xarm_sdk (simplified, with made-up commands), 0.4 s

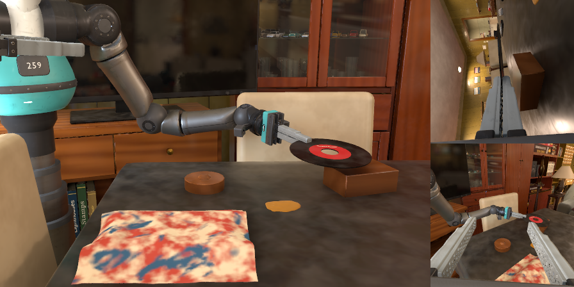R 422 -62 318, -21 98 -7, 98 20 -8, 80. L 463 477 92, 99 -11 -10, -9 3 -100, 1. Camera 1042 -276 334, -74 62 -26, 64 77 0
right.set_servo_cartesian([422.4, -62.1, 318.0, -130.4, -83.9, 52.4])
right.set_gripper_position(850)
left.set_servo_cartesian([462.8, 477.1, 92.1, -95.5, 0.8, -96.5])
left.set_gripper_position(11)

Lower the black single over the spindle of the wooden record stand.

right.set_servo_cartesian([422.4, -62.2, 318.0, -130.6, -83.9, 52.5])
left.set_servo_cartesian([394.7, 399.3, 89.1, -96.5, 0.6, -104.5])
left.set_gripper_position(0)
